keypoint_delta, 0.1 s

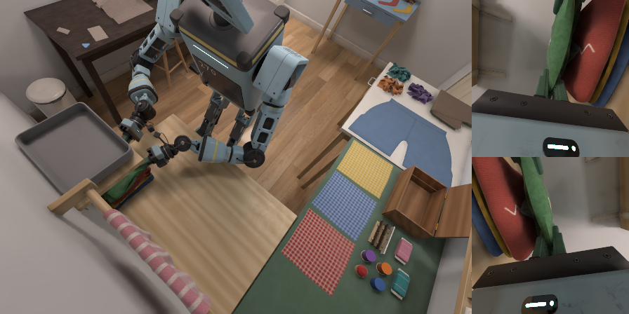R -376 830 444, -38 17 -91, -12 -98 -13, 10. L -292 834 370, -85 17 -51, 11 98 15, 9. Base. Camera 1709, 12 87 47, 99 -14 0

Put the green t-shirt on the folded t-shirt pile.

R503508503502508502501518502 L504506503502510503501520501
